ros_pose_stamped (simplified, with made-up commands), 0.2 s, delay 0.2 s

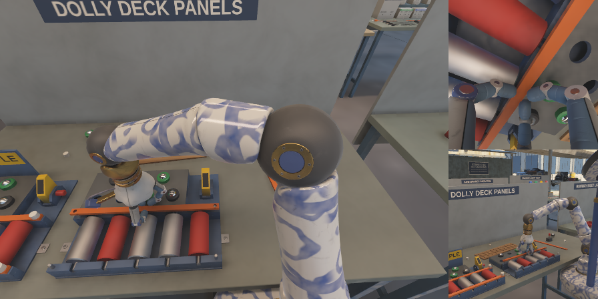R 337 345 911, 8 1 -100, 100 0 8, 15, tips 0 -19 132, 11 9 130, -10 9 130. Base. Camera 23 147 1418, 73 -3 -69, -5 -100 0
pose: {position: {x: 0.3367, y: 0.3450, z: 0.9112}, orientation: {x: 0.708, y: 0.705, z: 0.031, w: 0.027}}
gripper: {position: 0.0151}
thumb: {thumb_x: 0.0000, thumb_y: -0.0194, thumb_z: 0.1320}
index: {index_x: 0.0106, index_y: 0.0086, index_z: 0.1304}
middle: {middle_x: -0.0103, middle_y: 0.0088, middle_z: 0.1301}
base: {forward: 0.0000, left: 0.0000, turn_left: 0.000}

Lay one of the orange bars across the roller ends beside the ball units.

pose: {position: {x: 0.3365, y: 0.3453, z: 0.9089}, orientation: {x: 0.708, y: 0.705, z: 0.031, w: 0.027}}
gripper: {position: 0.0004}
thumb: {thumb_x: 0.0000, thumb_y: -0.0137, thumb_z: 0.1293}
index: {index_x: 0.0090, index_y: 0.0045, index_z: 0.1283}
middle: {middle_x: -0.0089, middle_y: 0.0056, middle_z: 0.1282}
base: {forward: 0.0000, left: -0.0001, turn_left: 0.000}
